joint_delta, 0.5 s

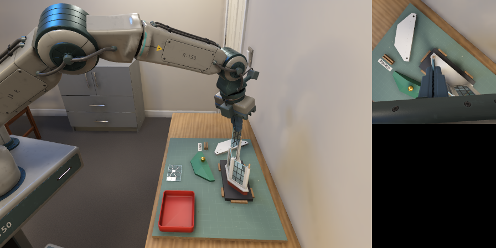R joints -11 52 31 63 -19 53 -21, 679 355 193, 17 28 -95, 85 -53 0, 1. Torso joints 587. Camera 687 -264 554, -24 83 -51, 96 27 -1

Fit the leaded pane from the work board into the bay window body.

R504513495528496455500499
